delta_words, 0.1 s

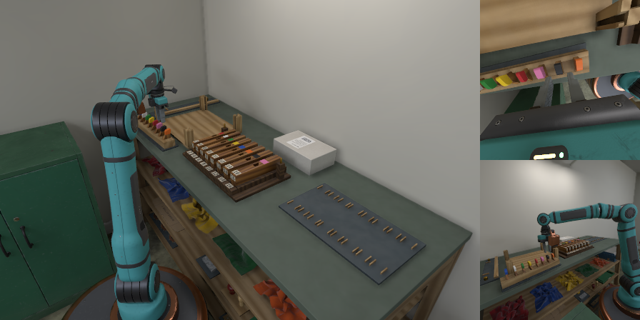R -395 618 1436, 1 100 0, 62 0 -78, 29. Base. Camera 1610, 0 51 86, 100 1 0

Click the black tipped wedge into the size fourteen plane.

R down 16 away 2 cw 1 B500500500
